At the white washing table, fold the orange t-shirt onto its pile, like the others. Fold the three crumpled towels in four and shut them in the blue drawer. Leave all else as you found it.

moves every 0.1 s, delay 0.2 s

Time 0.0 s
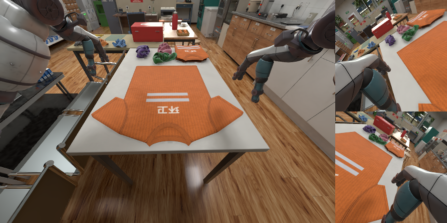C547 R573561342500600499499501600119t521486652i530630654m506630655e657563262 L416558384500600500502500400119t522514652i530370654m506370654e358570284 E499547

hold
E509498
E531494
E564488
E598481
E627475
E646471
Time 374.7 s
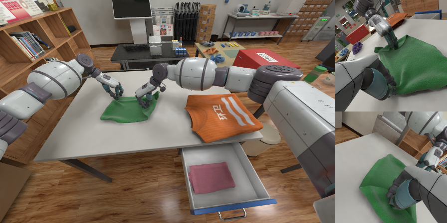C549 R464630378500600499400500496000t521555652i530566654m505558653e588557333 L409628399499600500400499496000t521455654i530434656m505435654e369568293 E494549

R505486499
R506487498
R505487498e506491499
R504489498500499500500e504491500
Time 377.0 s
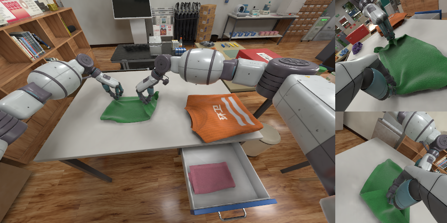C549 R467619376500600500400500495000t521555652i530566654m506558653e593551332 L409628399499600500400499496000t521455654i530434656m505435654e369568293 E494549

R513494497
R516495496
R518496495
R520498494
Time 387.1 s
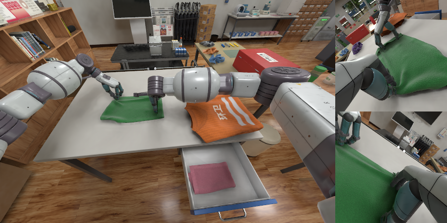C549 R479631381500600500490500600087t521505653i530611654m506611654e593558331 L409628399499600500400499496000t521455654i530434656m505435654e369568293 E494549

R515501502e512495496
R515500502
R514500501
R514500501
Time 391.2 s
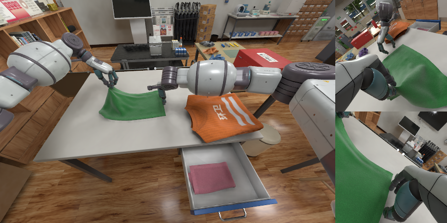C549 R490626389501600500478500598053t521522653i530594654m506594654e605552327 L407605400500600500400500497000t521455654i530434656m505435654e367558294 E494549

R494500501500499500500
R490501502e492498504
R489501504
R487501504500499501500
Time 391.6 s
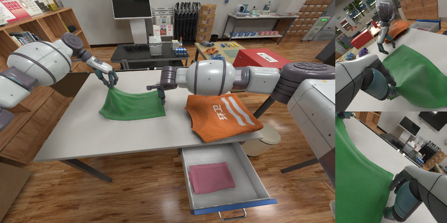C549 R489626390500600500477500597053t521522653i530594654m506594654e604552327 L407605400500600500400500497000t521455654i530434656m505435654e367558295 E494549

R487503503
R489504503
R491505503501499500500
R493506501
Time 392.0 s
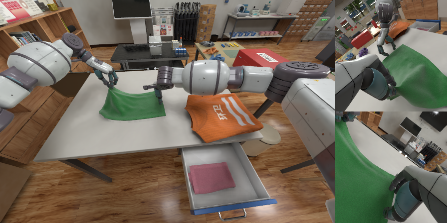C549 R484627391500600500476500597053t521522653i530594654m506594654e600553329 L407605400500600500400500497000t521455654i530434656m505435654e367558295 E494549

R495508500
R498508501
R499506501
R500504500
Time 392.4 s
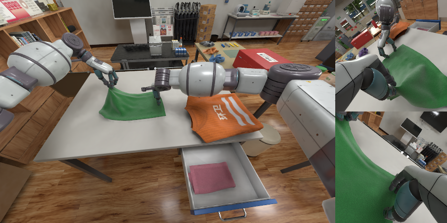C549 R481630392500600500475499597053t521522653i530594654m506594654e597555330 L407605400500600500400500497000t521455654i530434656m505435654e367558295 E494549

hold
hold
hold
hold
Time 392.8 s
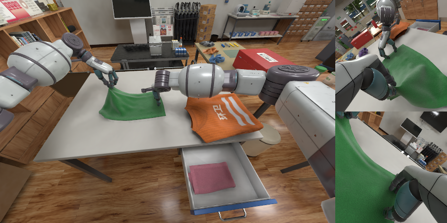C549 R481631392500600501476499597053t521522653i530594654m506594654e597556330 L407605400500600500400500497000t521455654i530434656m505435654e367558295 E494549

R500501500
R500503500
R500504500
R500504500
R500504500
hold
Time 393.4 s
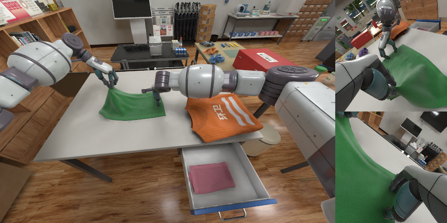C549 R481632392500600501476499597053t521522653i530594654m506594654e596556330 L407605400500600500400500497000t521455654i530434656m505435654e367558295 E494549

R500504500
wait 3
Ri499500501
hold
hold
Rt500503500i500497499m500497500
Rt500505500i500493499m500495500
R500503500
Rm500496500
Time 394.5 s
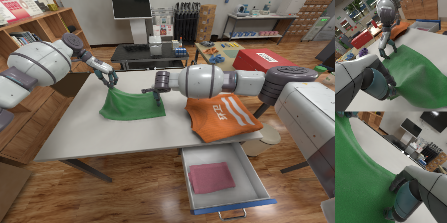C549 R481632392500600501476499597052t521522653i529594655m506594654e596557330 L407605400500600500400500497000t521455654i530434656m505435654e367558295 E494549

R500504500t501504500i500496500m500496500
Rt501504500i500496500m500496500
Rt501505500m500496500
Ri500496500m500496500
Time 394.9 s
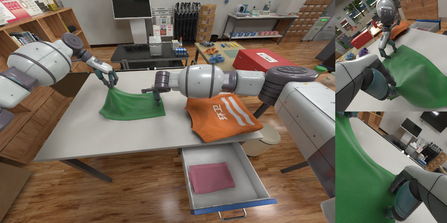C549 R481632392500600501476499597043t521525653i529587654m506589654e596557330 L407605400500600500400500497000t521455654i530434656m505435654e367558295 E494549

Rt500505500i501496500m500496500
Rt500505500i501496500m500496500
Rt500506500i500496500m500496500
Rt500506500i500496500m500496501
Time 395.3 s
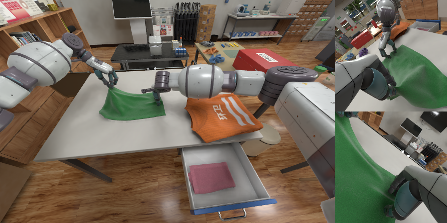C549 R481632392500600501476499597036t521527653i530583654m506584654e596557330 L407605400500600500400500497000t521455654i530434656m505435654e367558295 E494549

Rt500506500i500496500m500496501
Rt500506500i500495500m500496500
Rt501506500i500495500m500495500
Rt501507500i500495500m500495500
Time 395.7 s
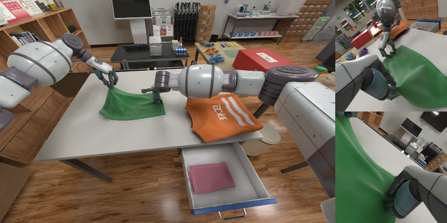C549 R481632392500600501476499597027t521532654i530579655m506579655e596557330 L407605400500600500400500497000t521455654i530434656m505435654e367558295 E494549

Rt501507499i500495500m500495500
R500503501t500507499i500495500m500495500
Rt500507500i500494500m500495500
R500504500t500505500i500494500m500495500
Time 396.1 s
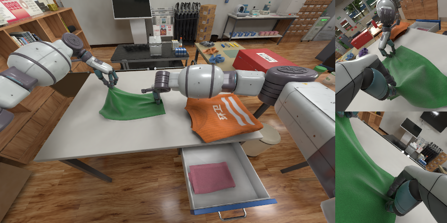C549 R481632392500600501476499597015t521538654i530574655m506573654e596557330 L407605400500600500400500497000t521455654i530434656m505435654e367558295 E494549

Rt500505500i500493500m500495500
R501504499t500507499i500492499m500495500
Rt500507499i500497499m500495500
Rt500503499m500494500
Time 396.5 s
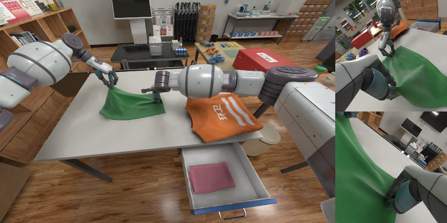C549 R481632392500600501476499597006t521542654i530569656m506568655e596557330 L407605400500600500400500497000t521455654i530434656m505435654e367558295 E494549

Rt500508498i499493498m500498499
Rt502518494i499486495m501495496
Rt503528490i499480492m501493495
Rt503531488i499478491m501491495
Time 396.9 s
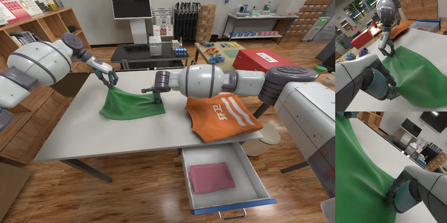C549 R481632392500600501476499597003t521543654i530568656m505565656e596557330 L407605400500600500400500497000t521455654i530434656m505435654e367558295 E494549

R500503500i499479491
hold
R501504500
hold
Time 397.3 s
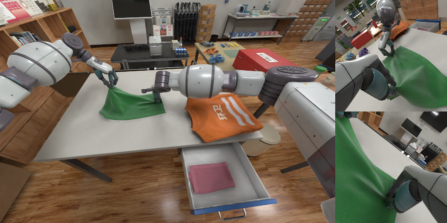C549 R481632392500600501476499597000t521544654i528565655m506564654e596557330 L407605400500600500400500497000t521455654i530434656m505435654e367558295 E494549

hold
R501504500
hold
hold
hold
hold
hold
hold
R501505500
hold
R501504500
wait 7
R501503500 L500503500
R502502500 L500506500
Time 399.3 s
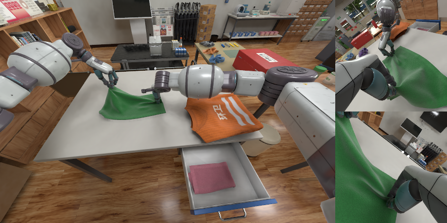C549 R481632392500600501476499597000t519544654i525565655m506564654e596557330 L407605400500600500400500497000t521455654i530434656m505435654e367558295 E494549

R503501499 L501509501
R504499499499501500500 L502511501
R505498499 L503513501
R506497499 L504514500
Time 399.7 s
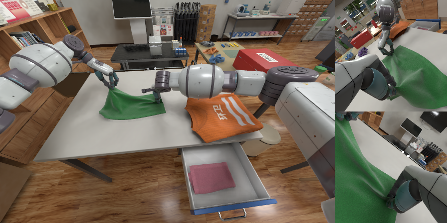C549 R481632392500600501476499597000t519544654i525565655m506564654e597557330 L408607400500600500400500497000t521455654i530434656m505435654e367559294 E494549

R507498498500501499500 L505513500
R508498498 L507513500
R509499498500501500500 L509511501
R511499498500502500500 L511511501
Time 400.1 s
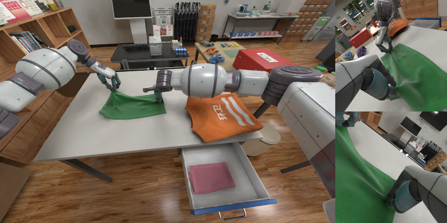C549 R484631391500600500477500597000t519544654i525565655m506564654e599556329 L409612400500600500400500497000t521455654i530434656m505435654e368562294 E494549

R513500498 L513510501
R514500498500502500500 L514510501
R514500498500502500500e510496496 L514509502
R514500498500502500500 L513509502
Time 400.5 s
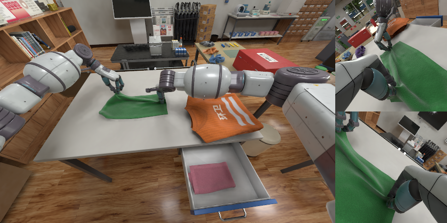C549 R489630390500600500479500598000t519544654i525565655m506564654e602556328 L414617400500600500400500497000t521455654i530434656m505435654e369564295 E494549

R514499499500502500500 L513508501e503501502
R514501498499502500500 L513508501
R514500498499502500500 L514508501
R514501498500502500500 L514509501
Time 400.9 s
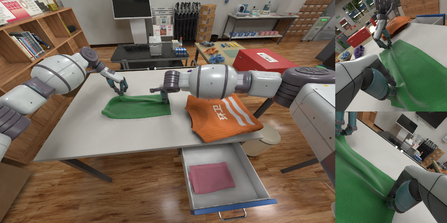C549 R494630389500600500482500598000t519544654i525565655m506564654e607555326 L419620401500600500400500497000t521455654i530434656m505435654e371566296 E494549

R514500498500502500500 L514508502
R514500498 L513507502
R513500499500502499500 L512506501
R511500499 L511505500
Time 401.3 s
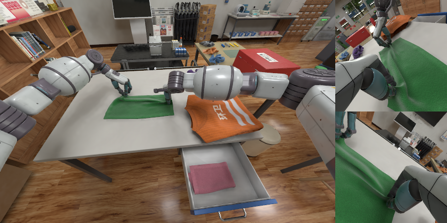C549 R500630389500600500485500599000t519544654i525565655m506564654e611555323 L425624402500600500400500497000t521455654i530434656m505435654e373568297 E494549

R508500499500501500500 L509504501
R506500500 L506504501
R503500500500501500500e501497500
hold
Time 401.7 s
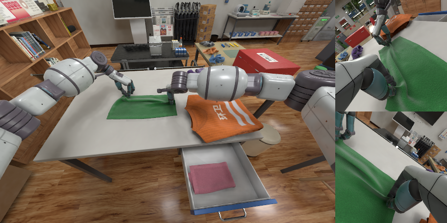C549 R504630388500600500486500599000t519544654i525565655m506564654e614555321 L429626402500600500400500497000t521455654i530434656m505435654e375569299 E494549

hold
hold
hold
L500500501500499500500
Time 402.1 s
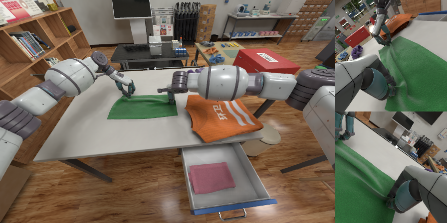C549 R504630388500600500487500599000t519544654i525565655m506564654e615554321 L429626402500600500400500497000t521455654i530434656m505435654e375569299 E494549

L499501503
L498501506
L498501508
L498501509500499501500
L497502510
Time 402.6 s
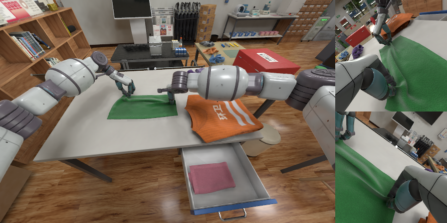C549 R504630388500600500487500599000t519544654i525565655m506564654e615554321 L429626403500600500400500496000t521455654i530434656m505435654e376569299 E494549

L497502511500499501500
L497503511500498500500
L497502510e507496506
L498502509e507495506
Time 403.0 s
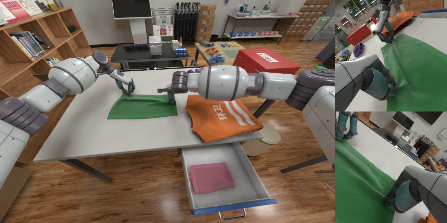C549 R504630388500600500487500599000t519544654i525565655m506564654e615554321 L428627407500600500400500495000t521455654i530434656m505435654e380569302 E494549

L498500507
L498501504
L499501502
hold
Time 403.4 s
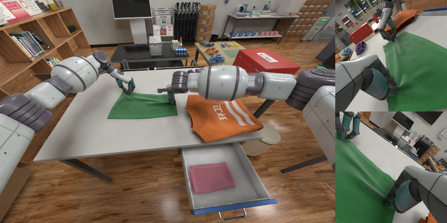C549 R504630388500600500487500599000t519544654i525565655m506564654e615554321 L427627411500600500400500494000t521455654i530434656m505435654e383568305 E494549

hold
L500500500
hold
L500500500500499500500t503473489i498519492m501506496
L500499500t501492496i499500498m501492499
Lt500515499i500479499m501475501
